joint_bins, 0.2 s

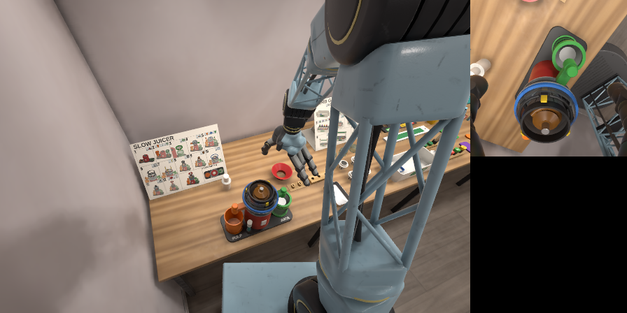R joints -22 18 -23 127 12 37 123, 553 12 321, 1 0 -100, -69 -73 -1, 145, tips 0 -85 176, 30 124 157, 0 83 179, -30 124 157. Torso joints 597. Base. Camera 16 203 984, 65 -1 -76, -1 -100 0

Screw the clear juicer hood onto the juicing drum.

147 144 139 109 130 131 84 213 128 133 128 128 128 128 128 123 128 128 128 128 128 128 128 128
